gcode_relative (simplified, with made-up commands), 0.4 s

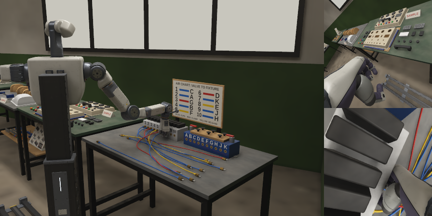R 346 -656 32, 61 32 -73, -70 -22 -68, 0, tips 13 37 104, 18 59 108, 7 45 63, -10 43 56, -22 42 51. L 502 256 316, 0 0 -100, -100 0 0, 15, tips 17 -25 106, 17 -68 107, 6 -44 74, -10 -40 66, -21 -39 60. Base. Camera -1789 -330 728, 96 -15 -22, -15 -99 0

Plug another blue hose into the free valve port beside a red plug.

T1 G91 G1 X0.5 Y-1.9 Z-1.8 A-1.4 B-1.0 C1.5 S0.0
T1 M100 (thumb) 1.2 -0.5 0.0
T1 M100 (index) 0.5 -0.3 -1.1
T2 G91 G1 X0.0 Y0.0 Z0.0 A0.0 B0.0 C0.0 S16.1
